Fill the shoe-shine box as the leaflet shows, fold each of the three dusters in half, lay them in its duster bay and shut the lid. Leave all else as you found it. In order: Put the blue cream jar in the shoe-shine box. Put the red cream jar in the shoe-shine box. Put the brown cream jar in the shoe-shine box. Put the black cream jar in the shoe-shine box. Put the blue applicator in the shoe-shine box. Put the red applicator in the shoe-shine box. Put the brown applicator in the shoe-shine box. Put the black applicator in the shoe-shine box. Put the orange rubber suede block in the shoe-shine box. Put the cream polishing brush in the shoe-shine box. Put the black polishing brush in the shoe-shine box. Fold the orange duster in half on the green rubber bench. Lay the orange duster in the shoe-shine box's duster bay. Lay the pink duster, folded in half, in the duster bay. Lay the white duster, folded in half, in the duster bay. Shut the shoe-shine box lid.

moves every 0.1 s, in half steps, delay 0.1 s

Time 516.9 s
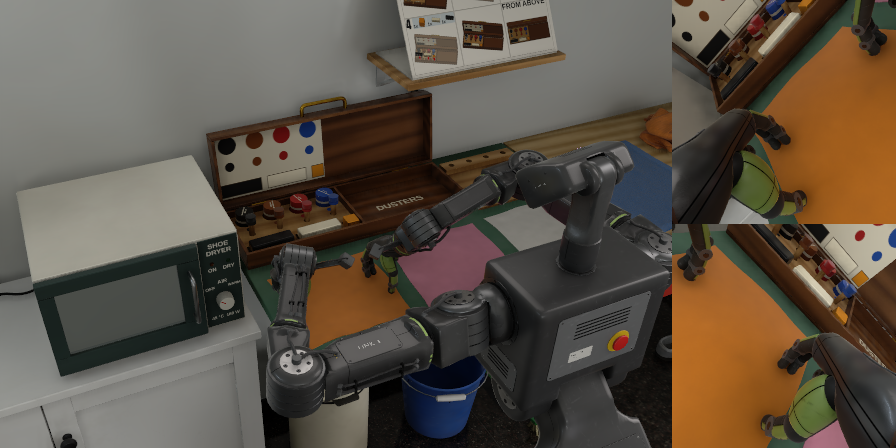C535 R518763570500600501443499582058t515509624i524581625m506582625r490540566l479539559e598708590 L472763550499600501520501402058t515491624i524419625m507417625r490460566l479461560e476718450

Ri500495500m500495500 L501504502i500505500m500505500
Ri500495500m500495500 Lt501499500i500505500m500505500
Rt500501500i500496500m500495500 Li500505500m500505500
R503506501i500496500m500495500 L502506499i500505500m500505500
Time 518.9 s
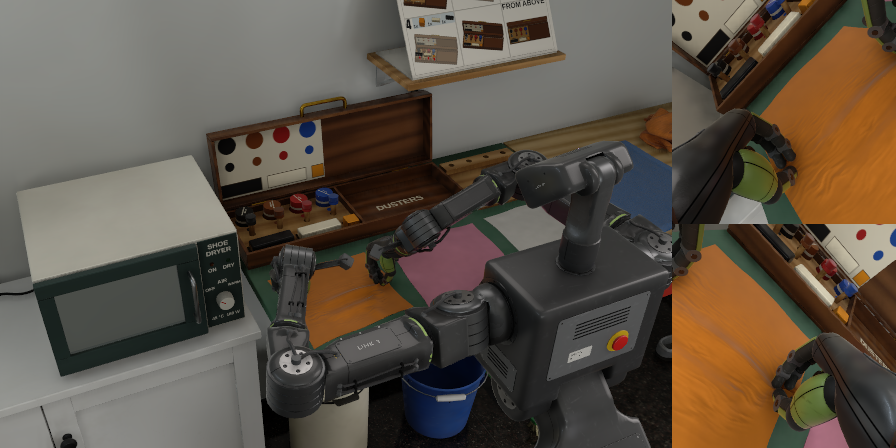C535 R518763569500600500442500582000t515542618i522552623m506556619r490540562l479540556e598708590 L472763550500600502520502402005t516463623i523443624m506445624r490460566l479461559e476718450

Rt503514495i497483494m500494500r500500497l500500498 Lt499499501i501501501m500502501
Rt504516493i498481493m500493499r500500497l500500498 Lt499498501i501502501m500503501
Rt504518492i498480492m500492498l500501498 Lt499497500i500504500m500504500
Rt504517493i494485493m500493498r500501498l500501498 Lt499496500i500505500m500505500
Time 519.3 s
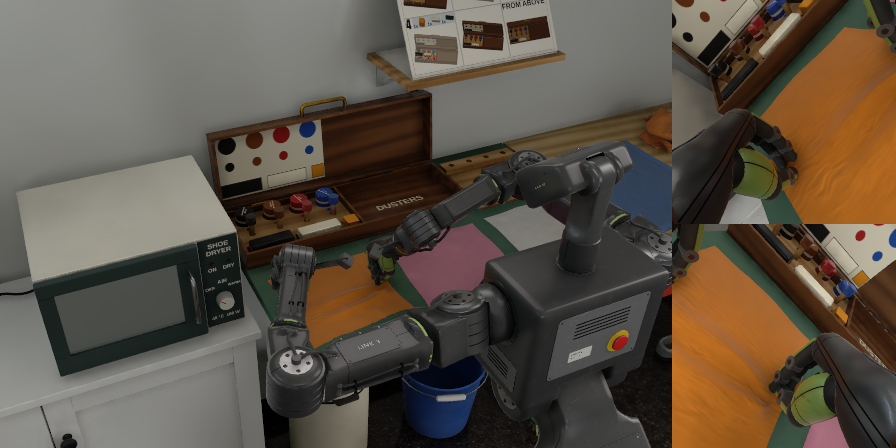C535 R518763569500600501442500582000t514545618i523545624m506551620r490540558l479540553e598708590 L472763551499600502520502402003t516463625i524445625m506447625r490460566l479461559e476718450

Rt504518492m499493498 L502506499t499494500i500505500m500505500
R502500499m499492497l500501499 Li500505500m500500499
Rt504519491m499490496r499501499l500501499 Lt500493499i500505499m500499499
Ri494487493 Lt501490497i499504498m500504498
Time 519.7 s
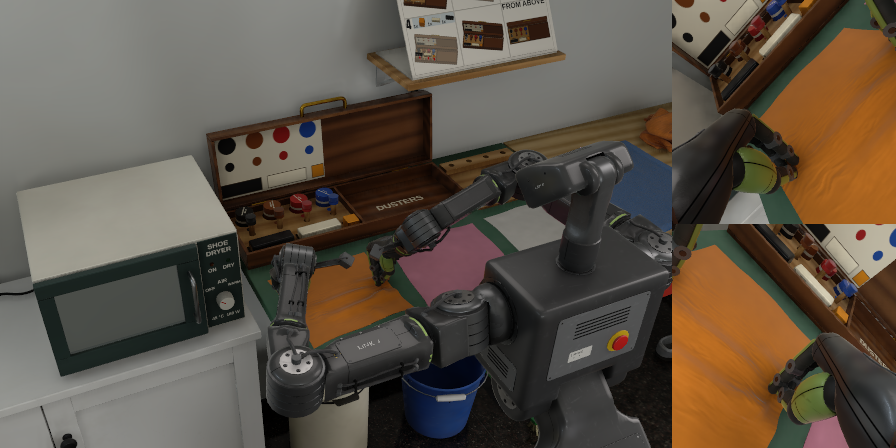C535 R518763569500600500442500582000t514547619i524544624m505550622r490541557l478541552e598708590 L472763550500600501520502402000t515460625i524450626m506449625r490460566l479461559e476718451

Rr499501499 Lt502479491i497509496m499511496r500499498l500500498
Rt505519490m501491495r500502499 Lt504468483i495513493m498516492r500500497
Lt505465481i495515493m498515491r500500497l501500497
Li494514493r500500497
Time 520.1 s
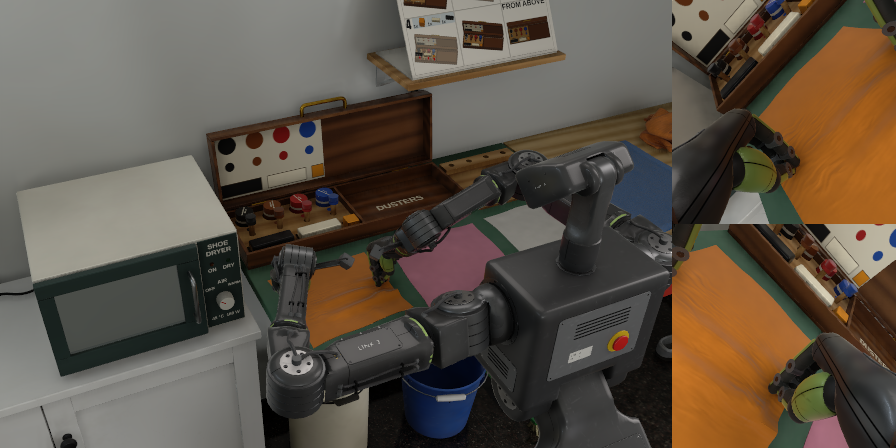C535 R518763569500600501442500582000t514548619i523545624m503548621r490543556l478542551e598708590 L472763550500600501520501402000t515456624i525453624m506453624r490460564l479461558e476718450

Lr500500497l501499498
R501496502t504513494i495489495m503495498 L501500504t503474487i495512495m498510494r500500497l501500498
R501490502498500501500t504509496i496491495m503497498 L501496504t503478489i496510495m499509495r500500497l500500498
R501486504t503506498i496492496m502497499 L501492502497500499500t502480491i497509496m499508496l500500498
R501490508t502506498i496493497m500497499 L502490499t502482493m499507497r500499497l500500498
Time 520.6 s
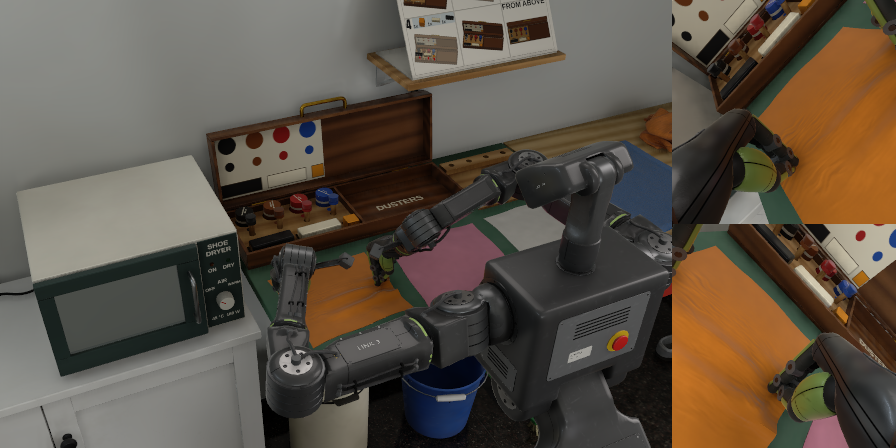C535 R518762569500600500442500582000t515548620i525545624m506548622r490543556l478542551e598707590 L472763550500600501520501402000t515455623i524452625m505454624r490460559l479461554e476718451

R499494509t501505498m500498499 L504490499t502484493i497507497m501506497l500499498
Rt501504499i496493497 Lt502486495i497508497m502505498
Rt501503499i496495498m500498499 Lt501487495i497508497m500505497r499499499l500499499
Rt500495501i499501500m500502501r500501498l500501498 Lt499502501i499501500m501496501r499499501l500499501
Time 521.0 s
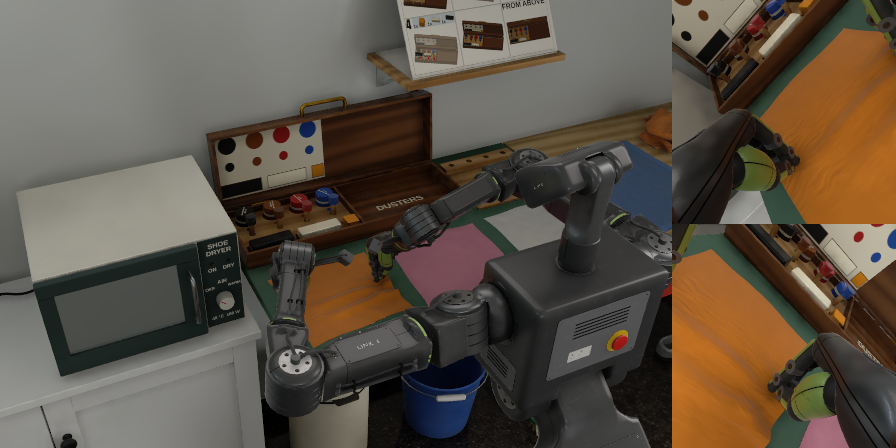C535 R518761571500600500442500582000t515548620i524546624m506549623r490543556l478542551e598707591 L472762550500600500520500402000t516453623i525450626m506454624r490459557l479460552e476718451

Rt499490502i501502501m500505502r499500500l500500499 Lt499503501i499500500r500500504l500501504
Ri501502501r500499502l501499502 Lm501496501r500501506l501501505
Rt499491502i501502501m499505502r500498504l501498504 Lt499501500m500498501r500501506l501501505
Ri501502501r500499504 Lt499501499m499498501
